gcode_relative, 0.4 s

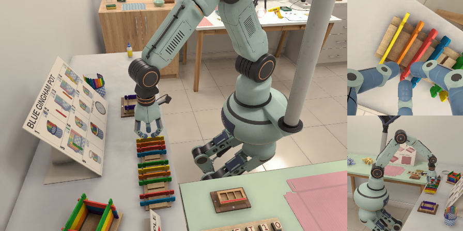R 432 143 86, 1 0 -100, 7 100 0, 16, tips 0 -16 147, 14 8 146, -13 8 146. Base. Camera 481 720 674, -18 -73 -66, -97 23 1

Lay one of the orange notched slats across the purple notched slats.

G91 G1 X-1.3 Y1.0 Z-25.1 A0.0 B0.5 C0.0 S16.4
